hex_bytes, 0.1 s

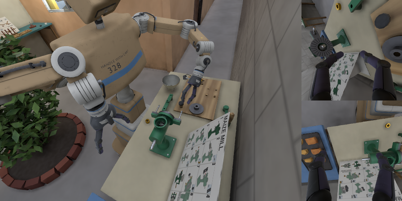R -204 455 277, 0 100 0, 58 0 81, 126, tips 0 -74 146, 0 74 147. L 116 614 558, -47 69 -56, 60 71 37, 42, tips 0 30 146, 0 -29 147. Base. Camera 754, -10 72 69, 99 14 0

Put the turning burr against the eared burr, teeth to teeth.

8008008008008008000008008008008008008007F08687E272B852850A79800800800800800800800800800
